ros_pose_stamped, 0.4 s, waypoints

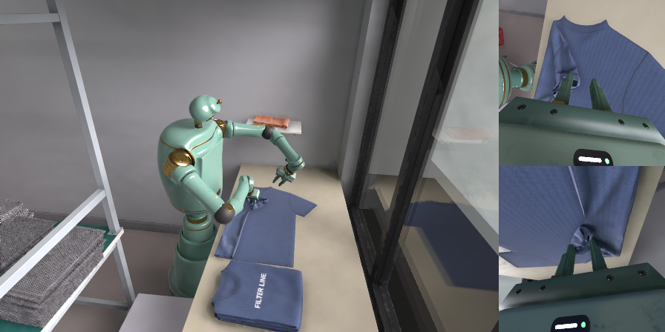R 324 71 896, 1 50 -86, -100 2 0, 27. L 435 248 938, -53 18 -83, 84 23 -49, 32. Base. Camera 726 -1291 1877, -26 84 -47, 96 30 1
right_pose: {position: {x: 0.3242, y: 0.0710, z: 0.8958}, orientation: {x: -0.677, y: 0.689, z: 0.184, w: 0.185}}
right_gripper: {position: 0.0271}
left_pose: {position: {x: 0.4351, y: 0.2476, z: 0.9384}, orientation: {x: -0.613, y: -0.733, z: 0.109, w: 0.274}}
left_gripper: {position: 0.0322}
base: {forward: 0.0000, left: 0.0000, turn_left: 0.000}

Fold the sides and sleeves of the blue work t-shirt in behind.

right_pose: {position: {x: 0.3244, y: 0.1133, z: 0.8400}, orientation: {x: -0.676, y: 0.689, z: 0.184, w: 0.185}}
right_gripper: {position: 0.0241}
base: {forward: -0.0002, left: -0.0001, turn_left: 0.000}
